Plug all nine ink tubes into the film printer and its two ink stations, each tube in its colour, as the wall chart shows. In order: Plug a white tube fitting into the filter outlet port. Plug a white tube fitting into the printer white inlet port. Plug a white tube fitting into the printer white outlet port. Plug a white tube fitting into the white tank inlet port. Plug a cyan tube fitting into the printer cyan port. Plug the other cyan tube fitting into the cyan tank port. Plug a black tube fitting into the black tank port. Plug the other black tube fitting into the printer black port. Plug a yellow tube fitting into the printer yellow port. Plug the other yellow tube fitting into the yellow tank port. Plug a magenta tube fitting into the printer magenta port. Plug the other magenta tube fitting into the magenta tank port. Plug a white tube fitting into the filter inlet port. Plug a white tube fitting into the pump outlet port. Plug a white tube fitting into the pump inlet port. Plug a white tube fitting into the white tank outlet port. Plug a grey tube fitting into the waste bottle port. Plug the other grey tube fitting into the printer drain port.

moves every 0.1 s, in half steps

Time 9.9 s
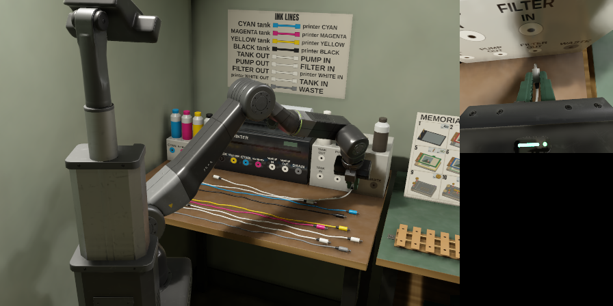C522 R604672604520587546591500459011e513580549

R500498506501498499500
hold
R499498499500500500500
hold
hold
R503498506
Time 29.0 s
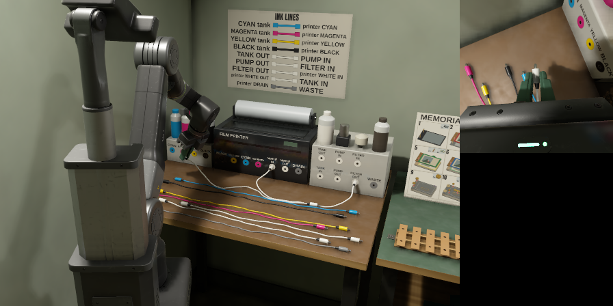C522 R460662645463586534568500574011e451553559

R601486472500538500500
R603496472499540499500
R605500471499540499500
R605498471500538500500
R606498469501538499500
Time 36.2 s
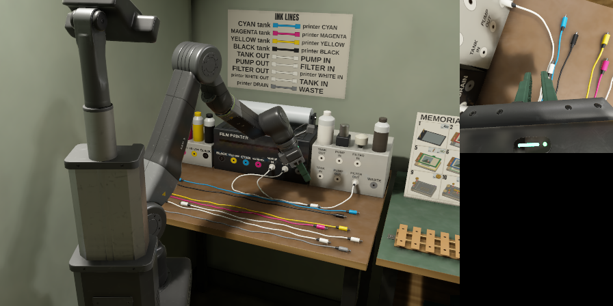C522 R565662597550587499498500400015e478557551

R515522465500538500500
R513536468499536499500
R511544473499532499500
R509544481500522500500
R504536490500512500500
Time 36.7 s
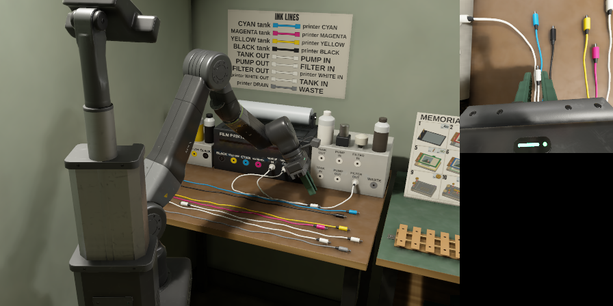C522 R569670590548587485469500405015e485562556

R498520496
hold
hold
R499498499
R499500499
R500508497
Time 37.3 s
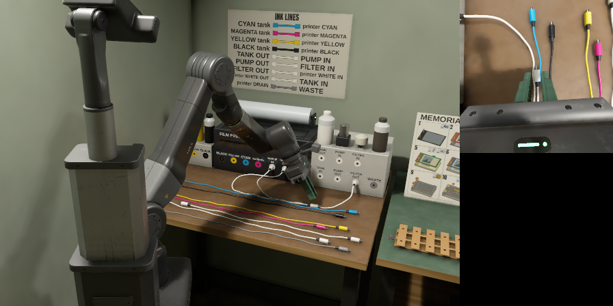C522 R569674589547587483466500406015e486564557

R500516497
R500522497
R500524497
R500524497
R499518499
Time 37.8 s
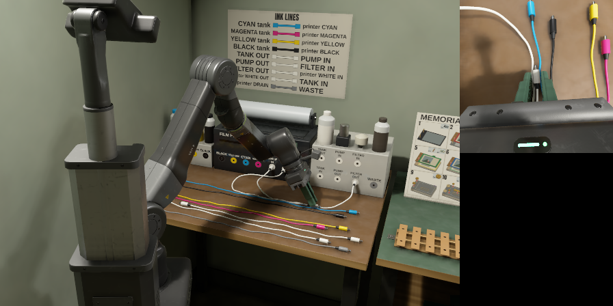C522 R569680589547587483466500406015e489567559

R497508500
hold
R499502499
R499502499500500500485
hold
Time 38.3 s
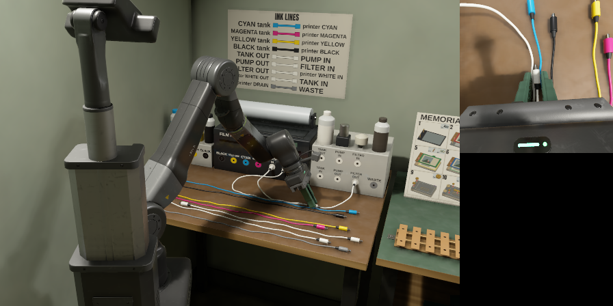C522 R569681589547586483466500406015e489567560

hold
hold
hold
hold
R497486497
R499468499501498501500
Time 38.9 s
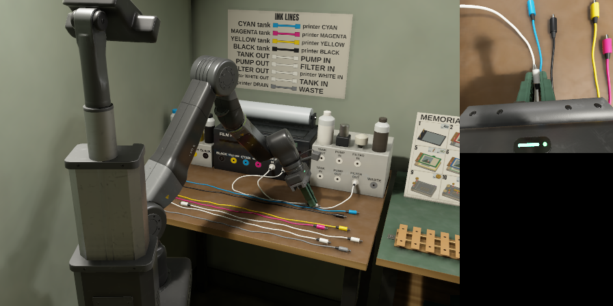C522 R569680589547586483467500406011e489567559

R499448504501488501500
R499440507500476500500
R501446511500468500500
R502460513500466500500
R502474518500464500500
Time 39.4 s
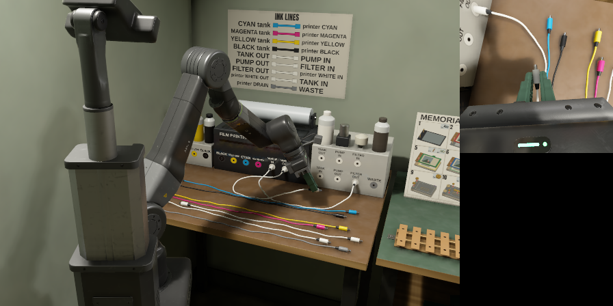C522 R570668591549587494488500401011e484560553

R502482518501462499500
R502492518501462499500
R504496520500464500500
R504498522500464500500
R503498521500462500500
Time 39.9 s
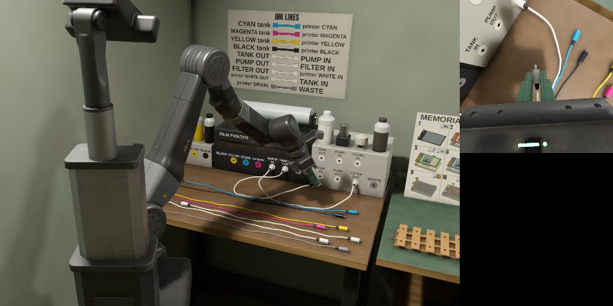C522 R571666597549587511523500403011e483558550

R501498520500462500500
R501496523500464500500
R501498523500464500500
R501498520500462500500
R501498520500462500500
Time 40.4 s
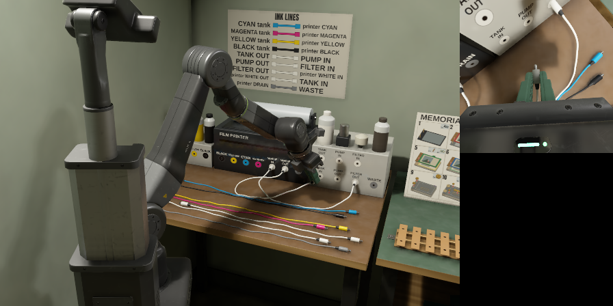C522 R572666603542587527555500416011e485559549

R500498518500462500500
R498500520500462500500
R500500521501462501500
R504506522500462500500
R504512525500462500500
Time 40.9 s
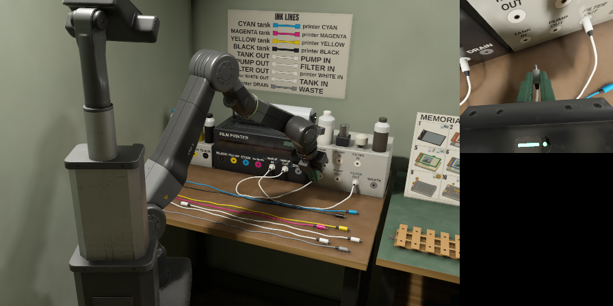C522 R573667609530586540580500440011e489561549

R507522528500466500500
R511526529500470500500
R513520530500480500500
R510508528500490500500
R505500515
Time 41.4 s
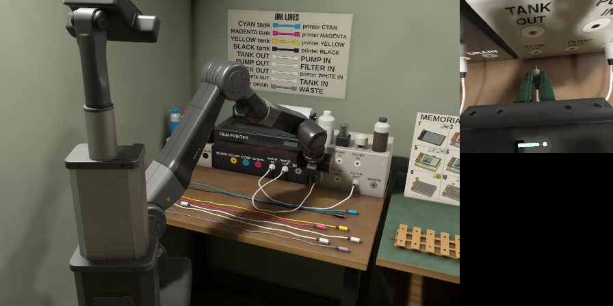C522 R576672618520587545592500460011e496568554

hold
R499498499
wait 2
R505498507501500499500
R511496515
R511496518
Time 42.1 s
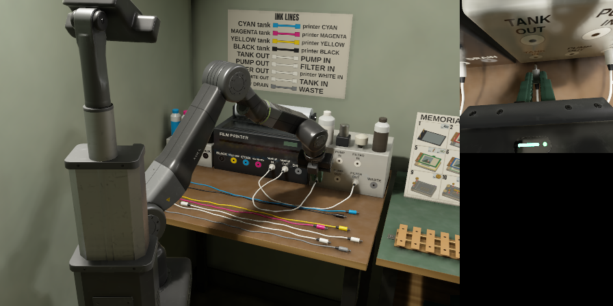C522 R577672619520586546592500460011e497570555

R508496518503500500500
R507498517
R508496515
R508496518
R508498521
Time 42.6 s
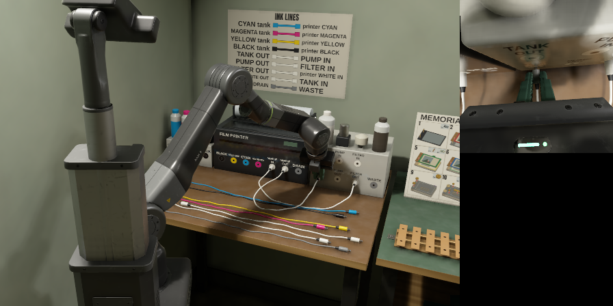C522 R579672623520587546592501460011e499572557

R508498518503500497500
R505498512
R500498503
R497498497
hold
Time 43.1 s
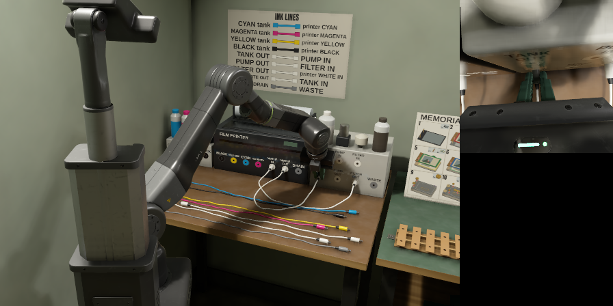C522 R579672624520586546592500460011e498572557

R497498497
hold
hold
R497498497500500500510
hold
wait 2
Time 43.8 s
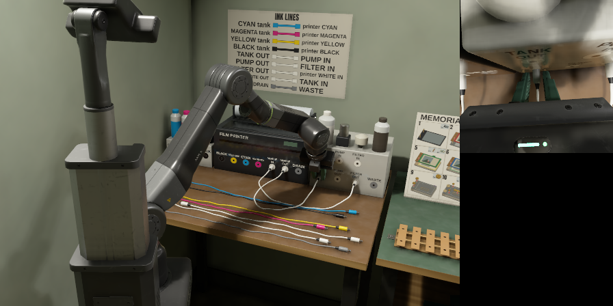C522 R579672624520586547592500460021e498572557

R499496499
hold
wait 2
R494484489
R492468476500502500494
R492454455500512500500
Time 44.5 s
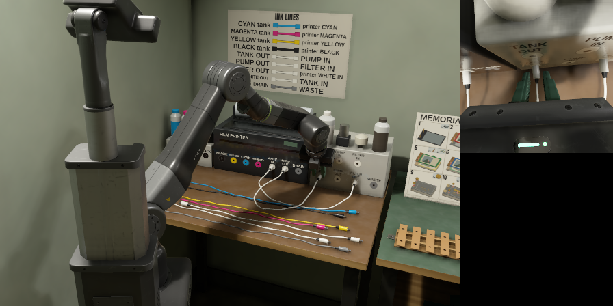C522 R578668621521586546591500458018e497569555

R496452442499522501500
R506466446499530501500
R516486458500536500500
R522498463500538500500
R521500462499540499500
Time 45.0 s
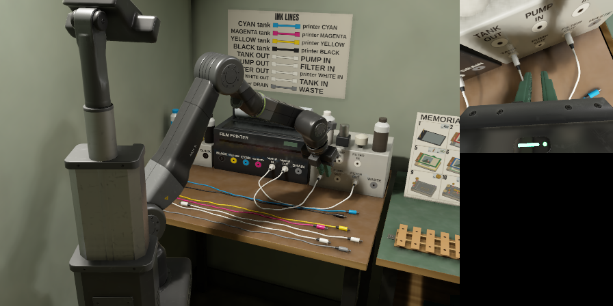C522 R582662608533587537574500433015e492563549

R519498461499540499500
R518498462500538500500
R521498462500538500500
R522498461500540500500
R519498461500540500500
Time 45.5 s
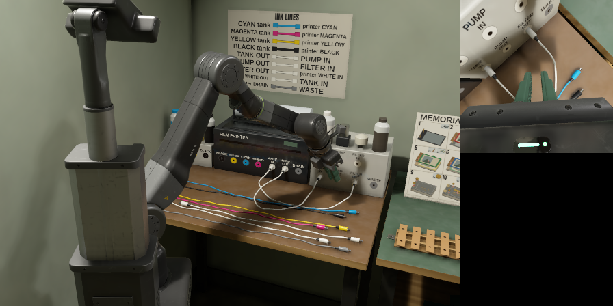C522 R588662598544587523545500411015e492563549

R518498459499540499500
R519498461499538499500
R519498461501538499500
R518500459501540499500
R516502461500540500500
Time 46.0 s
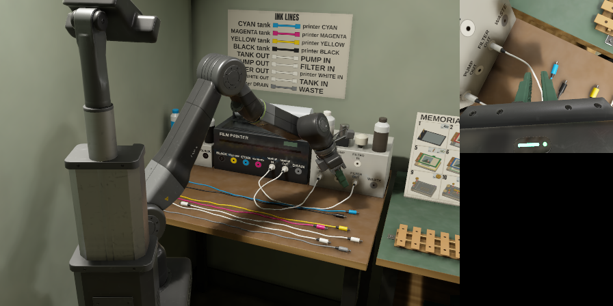C522 R593662589550587507514500401015e494564549

R517510464500538500500
R517518464499538499500
R515530465499538499500
R514540470500536500500
R507542480500524500500
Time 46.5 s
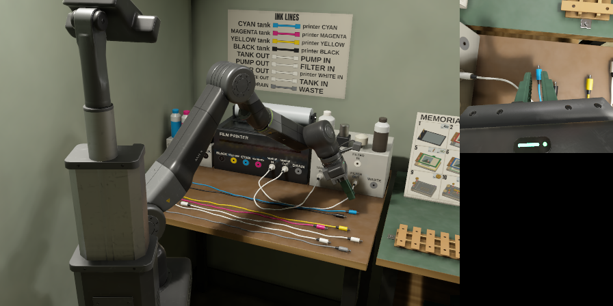C522 R598670579548587488476500403015e500569551

R504536490500512500500
R498520496
R499506499
hold
hold
R499506499
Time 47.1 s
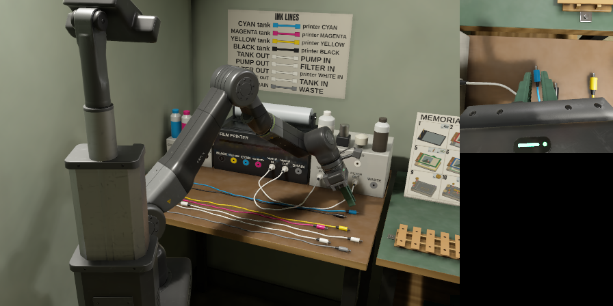C522 R598674579548587486473500404015e502572553

R501516499
R501524499
R499526499
R499522499
R499518499
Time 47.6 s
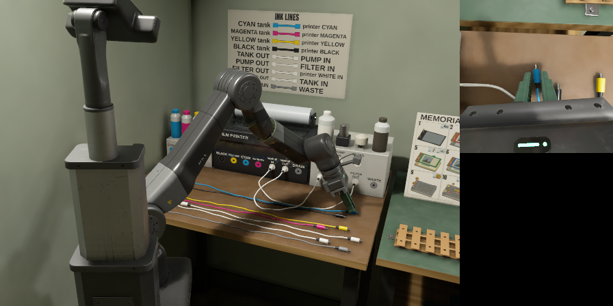C522 R598680579548587486473500404015e504575554

hold
hold
hold
R499498499500500500485
hold
hold
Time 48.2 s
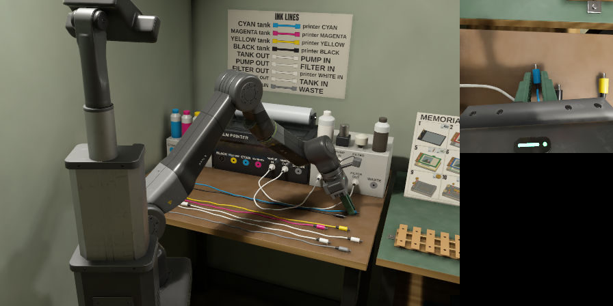C522 R599682579548587486473500404012e505575554

hold
hold
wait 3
R497482500
R494464500
R479440511501490499500
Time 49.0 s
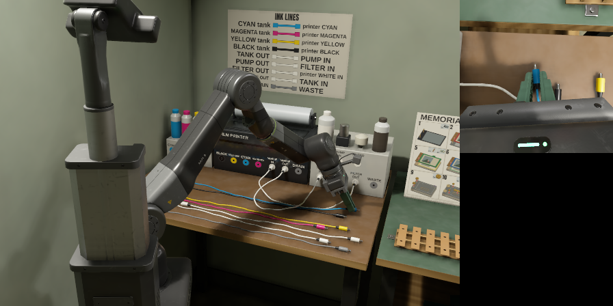C522 R598678579548587486473500404011e504574554

R460426523501478499500
R441428536500470500500
R429442546499464501500
R419460554500464500500
R412474555500464500500
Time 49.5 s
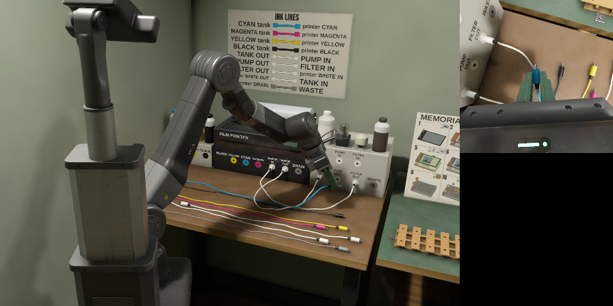C522 R583662589550586500501500400011e488561549

R408488557500464500500
R408494560501464501500
R407498561501466501500
R407498561500466500500
R405500560500464500500
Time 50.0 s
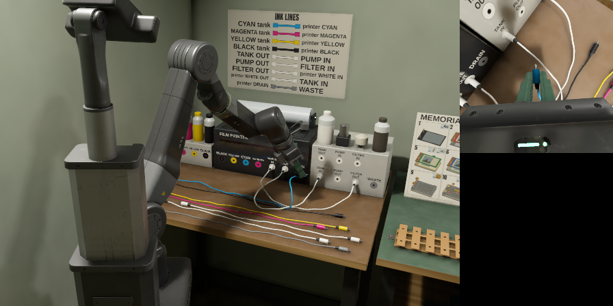C522 R558661606548586516533500406011e474554549

R405498560500464503500
R405498560500466503500
R405498560501466501500
R405498560500466500500
R404500559500466500500
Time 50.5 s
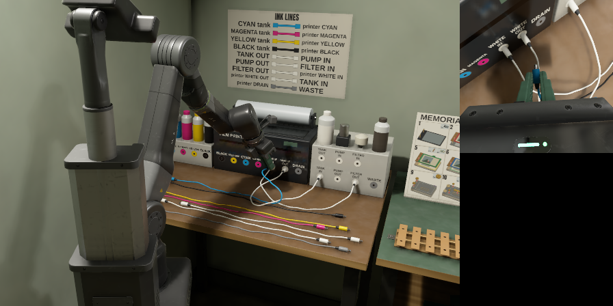C522 R533661622540587530561499421011e464551550

R403500560501464501500
R405500560501464501500
R418508558500464500500
R435520554500464500500
R467538546501464501500
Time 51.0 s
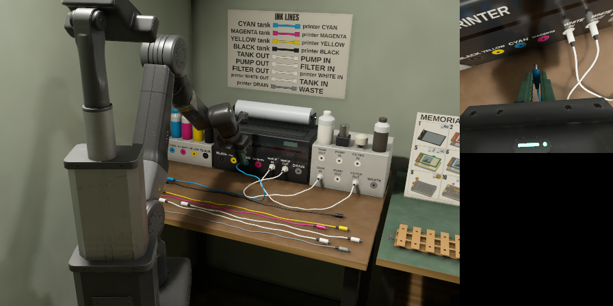C522 R510663638528587542584499446011e457552555

R495548538501468501500
R510536533501480501500
R511516526500492500500
R506502514
R501498501500498500500
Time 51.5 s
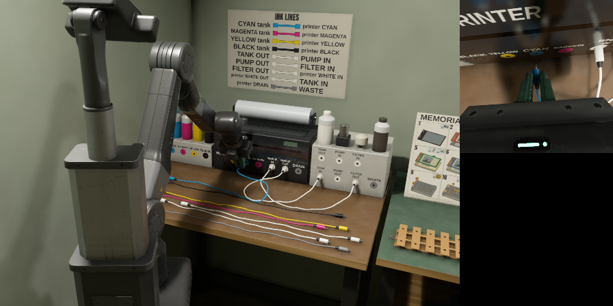C522 R511671647520587546592500460011e461558563

hold
hold
hold
hold
R506498508
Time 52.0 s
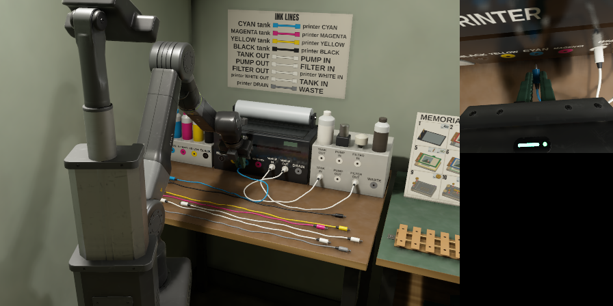C522 R511671646520587546592500461011e461558563

R512498516
R512500519
R509498517
R506498514
R507498517500500500500
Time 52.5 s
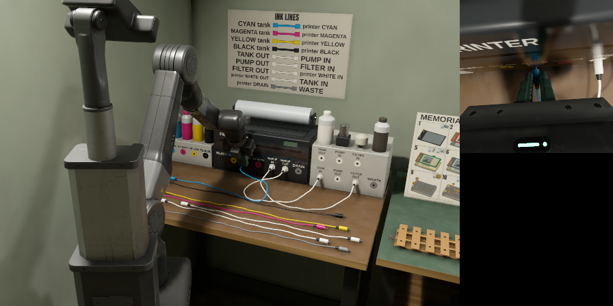C522 R513671651519587545592500461011e462560566

R507498519
R508498521
R507498519
R503498511
R502498504
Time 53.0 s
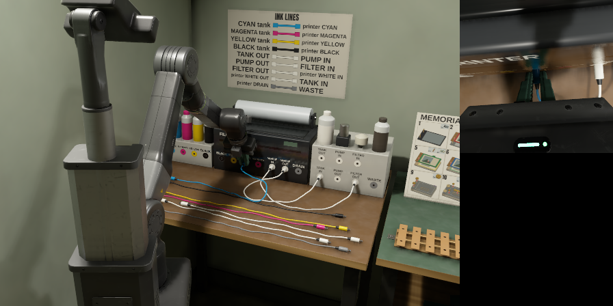C522 R514671652519588544592500460011e463561567

R499498499
hold
R499498499
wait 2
R499498499500500500510
hold
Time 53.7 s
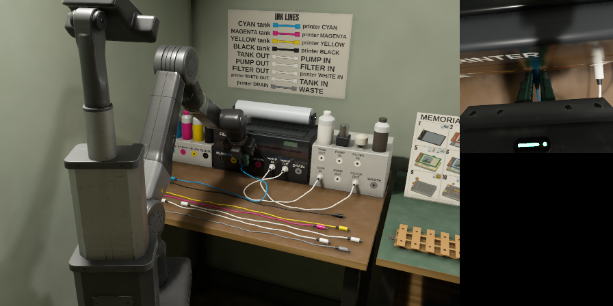C522 R514671652519587545592500460011e463561567

hold
hold
hold
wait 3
R495484490
R486470479501498499494
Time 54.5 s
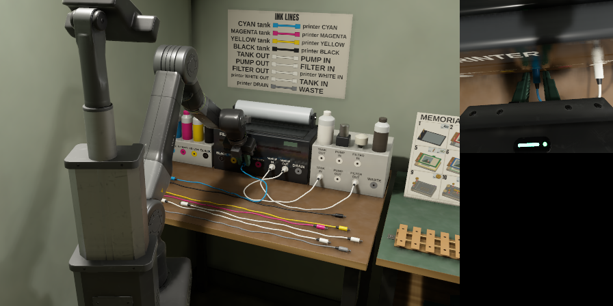C522 R514670652519587545592500460021e462560566

R469452469501490499500
R450448466500480500500
R438464476500472500500
R434486492500464500500
R434498502500462500500
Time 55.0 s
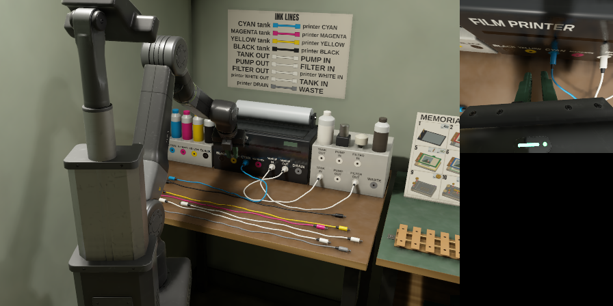C522 R501661646510587549598499480015e457552555

R435498501500462500500
R436498499499462501500
R435498501500462503500
R435498501501462501500
R436498499500462500500
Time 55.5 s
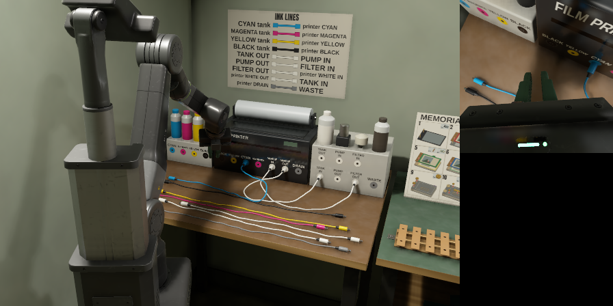C522 R484661647493586550599500515015e454551554

R436498499500460500500
R436498499500460500500
R438498498500462500500
R438498498499462501500
R435498498499462501500
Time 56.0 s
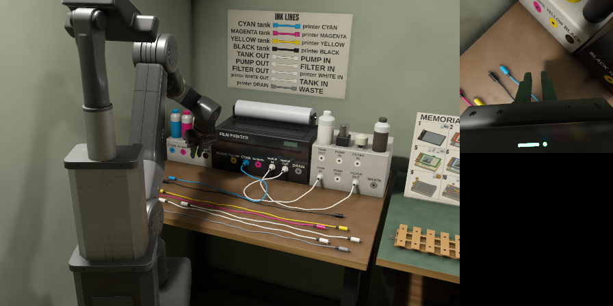C522 R467661647476587543587500549015e451551554

R438498498501462501500
R438500498501462501500
R439502496500462500500
R440506497500462500500
R443512497500462500500
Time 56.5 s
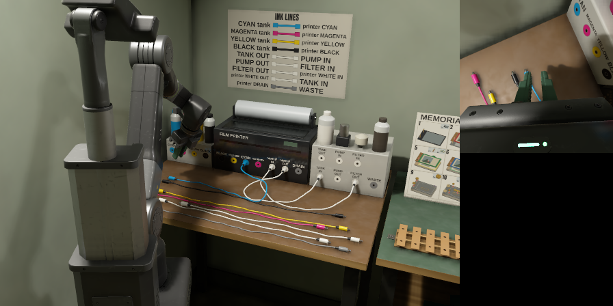C522 R450662646462587532564499577015e448553558

R446518497499464501500
R452520497499466501500
R464518498500474500500
R477512498501482501500
R489504498
